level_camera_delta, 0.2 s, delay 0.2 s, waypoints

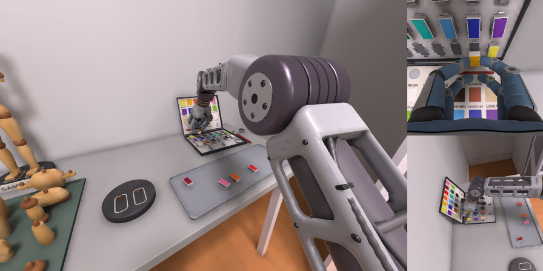R -35 248 666, -20 90 38, -88 0 -48, 15, tips 18 -16 146, 18 16 147, -18 12 145, -18 -11 145. Base. Head 18 24. Camera 303, 0 40 92, 100 0 0

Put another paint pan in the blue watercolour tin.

R500518501500500500485t500503499i500494498m500501500r500500500 B500500500
